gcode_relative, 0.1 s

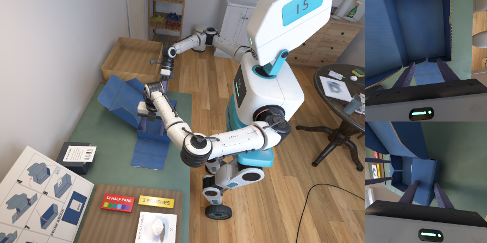R 492 -108 80, 3 57 -82, -3 -82 -57, 56. L 504 126 81, 2 -1 -100, -100 3 -2, 74. Base. Camera 398 709 826, -3 -67 -74, -99 -8 11

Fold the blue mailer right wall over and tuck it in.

T1 G91 G1 X0.5 Y2.7 Z-3.4 A-3.5 B0.2 C0.2 S55.4
T2 G91 G1 X0.0 Y0.0 Z0.0 A0.0 B0.0 C0.0 S74.6
